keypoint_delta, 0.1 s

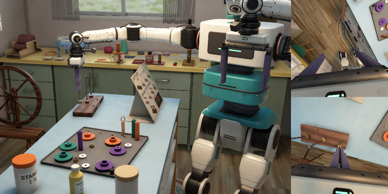R -341 522 1681, 1 100 0, -3 0 -100, 6. L 330 318 1093, 0 100 0, -81 0 59, 128. Base. Camera 1419, 0 32 95, 100 -1 0

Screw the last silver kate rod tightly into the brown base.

R503503499501500495501500505 L500500500 B500500500
